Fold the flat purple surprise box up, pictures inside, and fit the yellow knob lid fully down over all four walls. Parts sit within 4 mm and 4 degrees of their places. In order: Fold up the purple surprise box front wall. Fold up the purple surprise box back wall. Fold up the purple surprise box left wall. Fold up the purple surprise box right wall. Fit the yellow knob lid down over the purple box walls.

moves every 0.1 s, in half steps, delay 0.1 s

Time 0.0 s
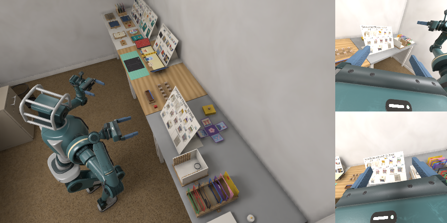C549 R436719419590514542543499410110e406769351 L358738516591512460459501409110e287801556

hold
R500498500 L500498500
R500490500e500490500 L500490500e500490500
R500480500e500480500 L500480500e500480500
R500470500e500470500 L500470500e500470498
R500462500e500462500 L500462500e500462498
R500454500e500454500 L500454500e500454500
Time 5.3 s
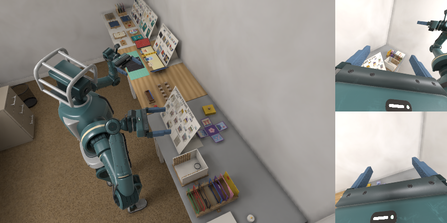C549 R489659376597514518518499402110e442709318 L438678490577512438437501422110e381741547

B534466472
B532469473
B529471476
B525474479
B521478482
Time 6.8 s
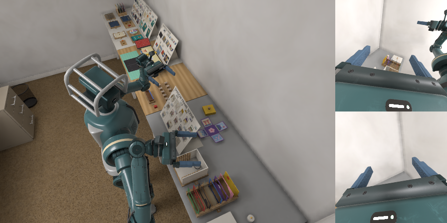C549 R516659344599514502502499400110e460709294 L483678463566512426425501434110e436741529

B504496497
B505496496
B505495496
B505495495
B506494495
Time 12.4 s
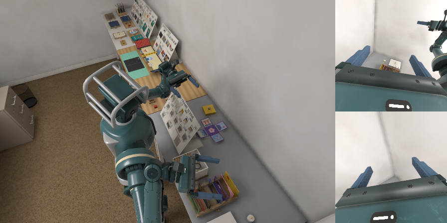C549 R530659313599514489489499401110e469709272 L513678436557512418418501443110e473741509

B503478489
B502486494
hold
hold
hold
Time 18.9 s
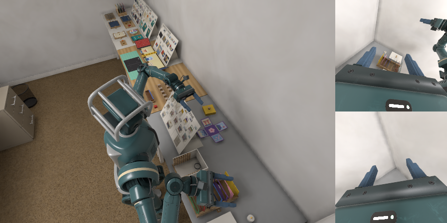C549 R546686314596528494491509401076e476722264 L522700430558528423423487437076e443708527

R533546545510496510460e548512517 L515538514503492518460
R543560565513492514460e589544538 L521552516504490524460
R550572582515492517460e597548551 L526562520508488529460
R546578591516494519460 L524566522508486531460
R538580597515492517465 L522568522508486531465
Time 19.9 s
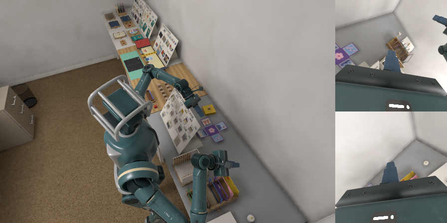C549 R566724359582555515495533406000e508737290 L533733440550563440453462420000e452709525

R516574605515492517500 L516568521506488529500
R512574610515492517500 L516572521506486529500e525498491
R508574608515494517500 L516570521507486527500e528498489
R506574607515494517500 L516568519507488527500
R506574609518492519500 L514572520506486531500
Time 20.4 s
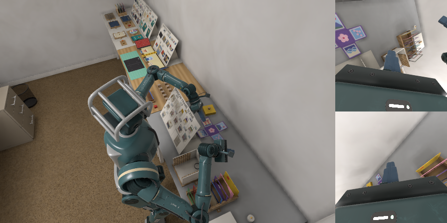C549 R570745388571565528494545411000e515749310 L537752446538578450474457413000e459710522

R504574609518492519500 L512572520506486531500
R500574610518492519500 L510570519508486531500
R498572608518492519500 L510570519508486531500
R498574606518492519500 L508574519508486531500
R498578608518492521500 L505576517508484533500
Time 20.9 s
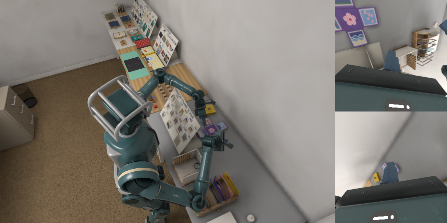C549 R570766418556571543490557419000e515759330 L540771451518589459499459409000e469713518

R496578607521492523500 L503578518509482535500
R493580603522490522500 L503578516507482537500
R494584599523490524500 L498580513508482541500
R493586593524490528500 L494584511510480545500e552530452
R496582576521492523500 L489582508509484537500e542530455
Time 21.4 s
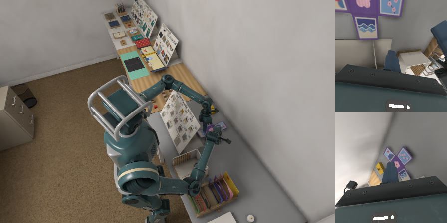C549 R567789447536571560482569430000e510764349 L540793455490594467527470408000e481720510

R500576553512496512500 L488574502505492517500
R501556528 L490554500503498506500
R502524510 L496524501
hold
hold
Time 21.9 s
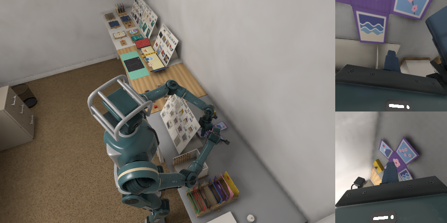C549 R566803457528569567479572434000e506764361 L538807456480593469536478409000e487727503

hold
hold
hold
R504500499
hold
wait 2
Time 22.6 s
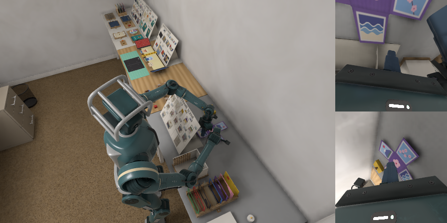C549 R567803457528569567478572434000e506764361 L538807456480593469536478409000e487727503

Le502492500
Le507478497
Le509468494
R500500498 Le514466489
Le516466487
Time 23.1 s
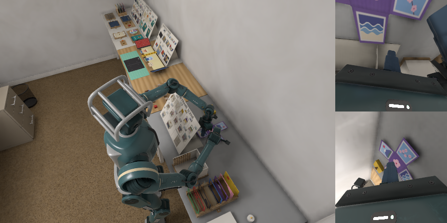C549 R567803457528569567478572434000e506764361 L538807456480593469536478409000e488723502

Le510474490
hold
hold
L500500500
hold
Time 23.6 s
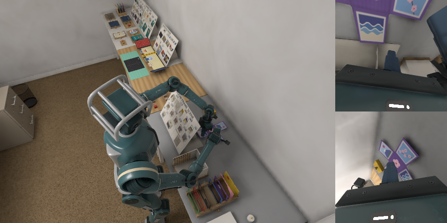C549 R567803457528569567478572434000e506764360 L538807456480593469536478409000e490718500

hold
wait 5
R504536497
R509572496502498498500
R509582496501498496500
R506570497499498496500
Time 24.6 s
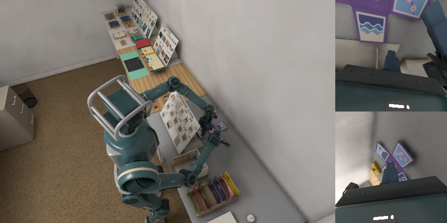C549 R568811456528569567479573434000e505765362 L538807456480593469536478409000e490718500

R504552497
R502534500
R502516500
R502510498
R511510492
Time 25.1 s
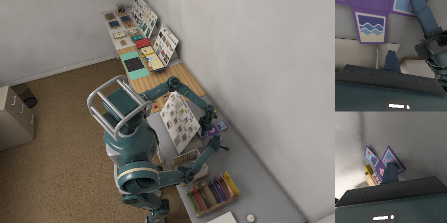C549 R568822456529568568481573435000e503764366 L538806456480593469536478409000e490718500

R521510482
R533510471
R540512464
R542512462
R540512462 L500504500
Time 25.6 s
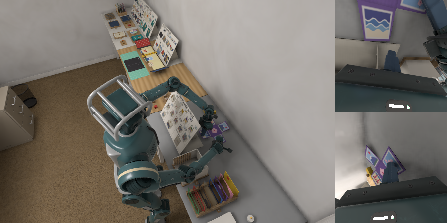C549 R574822452528567568481574435000e506762366 L538807456480593469536478409000e490718500

R535512467 L498524502498500500500
R529512470 L496542503
R519512480 L498532500
L502512500500498498500
hold
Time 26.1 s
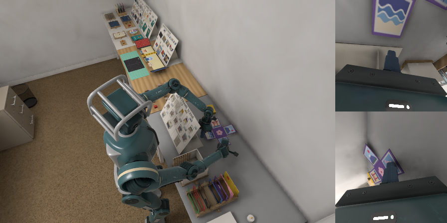C549 R581822446528567568481574435000e509757368 L537812456480593468536477410000e490721499

L500500502500500500500
L500500500e504492497
Le510478490
Le514472485
Le514472485
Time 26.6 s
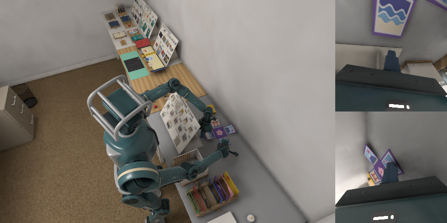C549 R581822446528567568481574435000e509757368 L537813456481593468536477410000e491719499

Le512472479
L502500500e514472479
Le510482486
hold
hold
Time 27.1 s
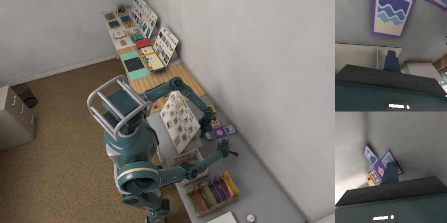C549 R581822446528567568481574435000e509757368 L537812456481593468536477410000e495713494

L512510518504518487500e496510509
L522520532506532478500e485524517
L519532527503522485500e488540514
L515538514e494544503
L515530505e503540493
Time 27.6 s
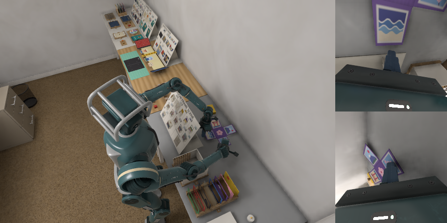C549 R581822446529567568481574435000e509757368 L540816461486595473520476405000e493717497

L517514503e501522494
L513502504
L511490502
L514474501501500496500
L521460502501500494500
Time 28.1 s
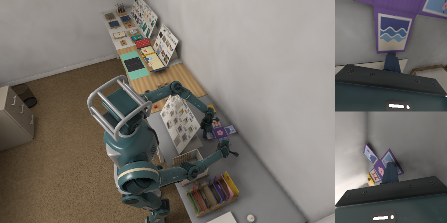C549 R581822446529567568481574435000e509757368 L543819462486595473520476405000e493723496

L534448508500498492500
L547442514502498487500
L566454518503498485500
L582474523503498483500
L588502522503498481500
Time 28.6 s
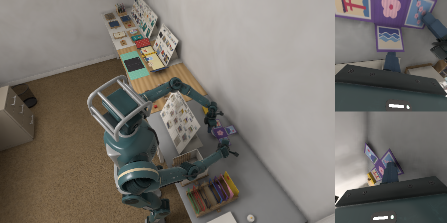C549 R581822445529567568481574435000e509757368 L554807465495597475518476405000e494716496

L579528522505496481500
L562548517505496481500
L547556514503498483500
L528556509
L515548503
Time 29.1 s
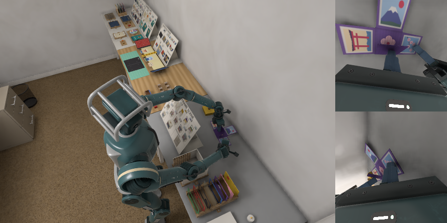C549 R581822445529567568481574435000e509757368 L572814470511597478516476404000e499728486

L506528501
hold
hold
hold
hold
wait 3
